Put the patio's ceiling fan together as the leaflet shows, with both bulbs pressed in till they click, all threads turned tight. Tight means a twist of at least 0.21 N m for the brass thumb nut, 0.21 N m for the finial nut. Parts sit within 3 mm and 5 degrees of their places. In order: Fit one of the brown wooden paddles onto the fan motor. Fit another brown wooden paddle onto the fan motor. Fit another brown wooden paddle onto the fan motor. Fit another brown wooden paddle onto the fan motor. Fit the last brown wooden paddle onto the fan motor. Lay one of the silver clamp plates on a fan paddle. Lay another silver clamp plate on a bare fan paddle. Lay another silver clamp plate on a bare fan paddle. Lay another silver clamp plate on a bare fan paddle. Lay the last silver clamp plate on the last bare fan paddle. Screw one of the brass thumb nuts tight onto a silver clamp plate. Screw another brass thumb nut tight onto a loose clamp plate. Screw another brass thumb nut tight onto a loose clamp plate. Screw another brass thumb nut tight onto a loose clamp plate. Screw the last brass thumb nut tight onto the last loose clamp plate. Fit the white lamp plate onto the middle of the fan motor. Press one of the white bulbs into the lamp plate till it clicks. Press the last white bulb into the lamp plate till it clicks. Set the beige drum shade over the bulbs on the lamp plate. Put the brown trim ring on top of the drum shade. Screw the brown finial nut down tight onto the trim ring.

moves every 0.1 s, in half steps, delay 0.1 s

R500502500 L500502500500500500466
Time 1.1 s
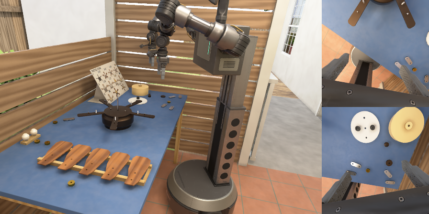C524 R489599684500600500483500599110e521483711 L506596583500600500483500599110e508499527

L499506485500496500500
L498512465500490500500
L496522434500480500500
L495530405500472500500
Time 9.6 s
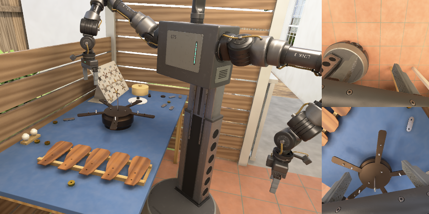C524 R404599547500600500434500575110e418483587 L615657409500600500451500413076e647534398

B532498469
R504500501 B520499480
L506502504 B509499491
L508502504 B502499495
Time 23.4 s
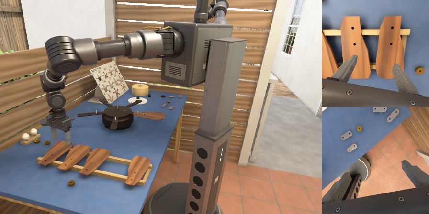C524 R561599662500600500567500574110e602483654 L387652466501600500411500545076e418542433

L436526435498470501500
L455518456500478500500
L477510476
L490504491501496502500
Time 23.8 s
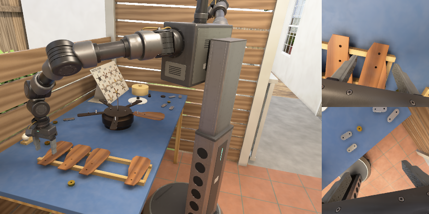C524 R561599662500600500567500574110e602483654 L376656455501600500404501527076e417545435

hold
hold
hold
L501522502
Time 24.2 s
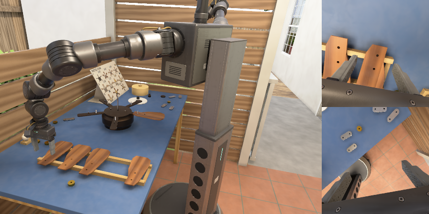C524 R561599662500600500567500574110e602483654 L375656454500600500404500527076e417545435

L501540502
L501552502
L500550500
L501548502e492524526
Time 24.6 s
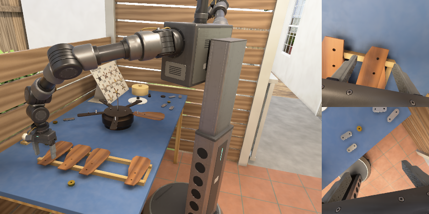C524 R561599662500600500567500574110e602483654 L375663455500600500404500527076e416549438

L500542500500498500466
L499526503
hold
hold
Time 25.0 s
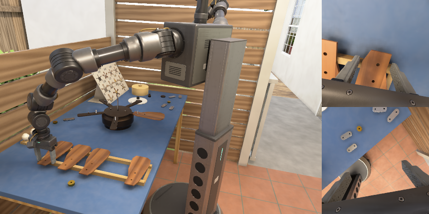C524 R561599662500600500567500574110e602483654 L375670455500600500403500526055e415553442

hold
hold
L502498499
L500478500
L501452504
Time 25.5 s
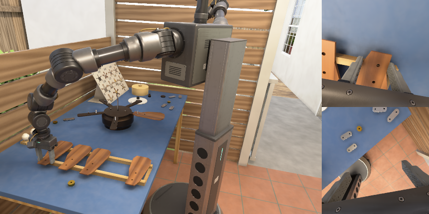C524 R561599662500600500567500574110e602483654 L375670455500600500403500526053e415553442

L507430527500494500500
L519424555500486500500
L527428590500480500500
L533436609500474500500
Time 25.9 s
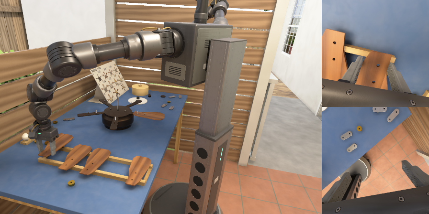C524 R561599662500600500567500574110e602483654 L377658459500600500402500522053e416546437

L536442623499472498500
L537446625499472498500
L538456629499472498500
L540466628500470500500e472488573
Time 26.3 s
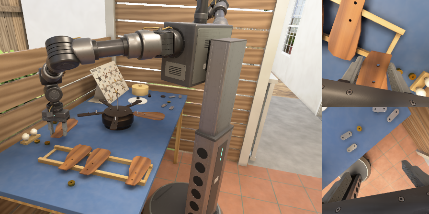C524 R561599662500600500567500574110e602483654 L384645484500600499400500503053e412541445

L541478632500470500500
L539486632500470500500
L540496634502472499500
L542502634502472499500
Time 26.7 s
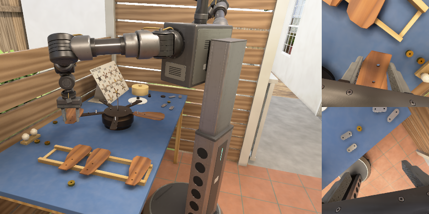C524 R561599662500600500567500574110e602483654 L392640509500600499401500483053e407541462

L541502632502472499500
L542502636502472499500
L542502636500472500500
L542502634500472500500
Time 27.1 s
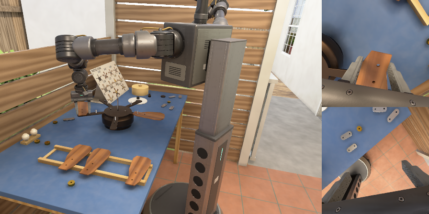C524 R561599662500600500567500574110e602483654 L398641532500600500406500467053e406544478

L540502636501470502500e521508628
L542502634501470502500
L539500631501472502500
L535502615500476500500
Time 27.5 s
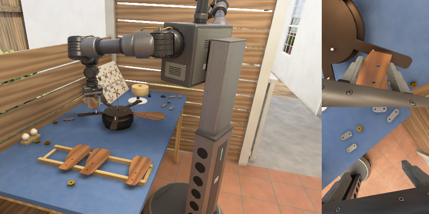C524 R561599662500600500567500574110e602483654 L406641558500600500414500449053e410546503

L527502592502482499500
L520502565503486501500
L509500533
L504500511
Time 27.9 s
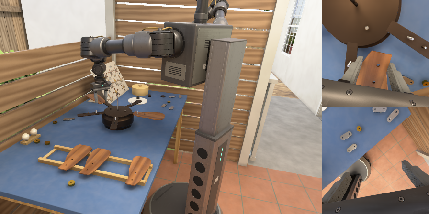C524 R561599663500600500567500574110e602483654 L412641577500600500422500437053e418548522

L500502500500500500500
L500502500
hold
hold
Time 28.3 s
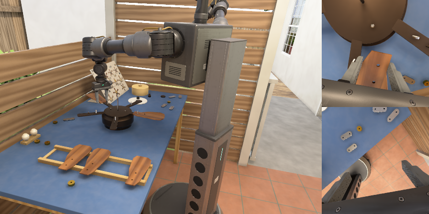C524 R561599662500600500567500574110e602483654 L412641578500600500422500437053e418548523

L510502518
L522504539
L535504560
L539506565
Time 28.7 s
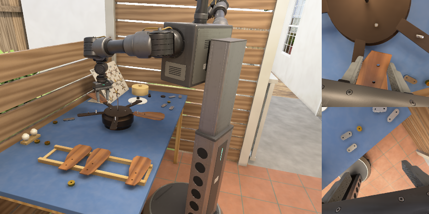C524 R561599662500600500567500574110e602483654 L414641581500600500422500437053e420549526

L531514553
L520522533501502502500
L506526513
L501526502
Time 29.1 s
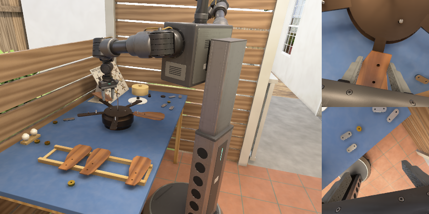C524 R561599663500600500567500574110e602483654 L420643591500600499422499437053e427551536

L497526499
L500526500
L501526502
L500524500
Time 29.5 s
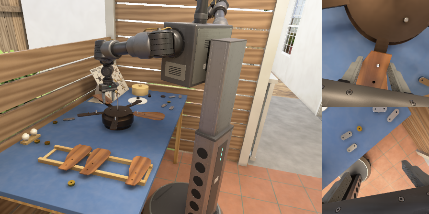C524 R561599662500600500567500574110e602483654 L420648591500600500422500438053e429554537

hold
L499508498
hold
hold
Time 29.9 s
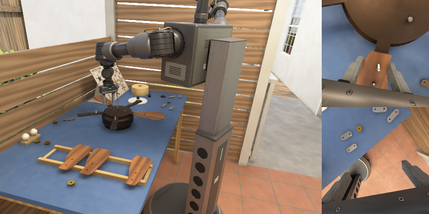C524 R561599662500600500567500574110e602483654 L420650591499600500422500438053e430555538

L500504500499500498517
hold
hold
hold
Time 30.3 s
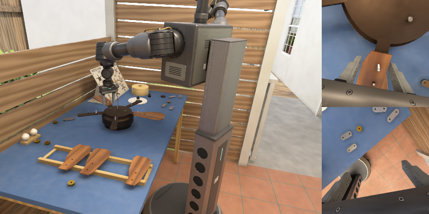C524 R561599662500600500567500574110e602483654 L420651591500600500422500438067e430556538

L500488500
L500464500
L497444486501502502506
L494436464501506502500e453442455
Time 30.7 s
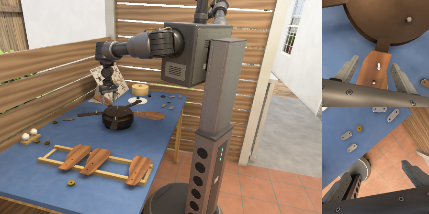C524 R561599662500600500567500574110e602483654 L420648592500600500422500438070e429554537

L490450427500512500500e438442424
L484472393499520498500
L482494369499524498500
L480502361499526498500
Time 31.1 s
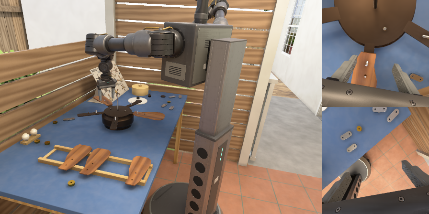C524 R561599663500600500567500574110e602483654 L419638580499600500417500444076e418545525

L480502361499526498500
L482502362499526498500
L482502362500526500500
L482502362500524500500
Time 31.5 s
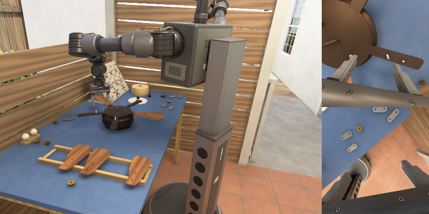C524 R561599662500600500567500574110e602483654 L415638554500600500409500459076e409543500

L481504365500524500500
L481508365497524499500
L481514365498526501500
L484520366500526500500
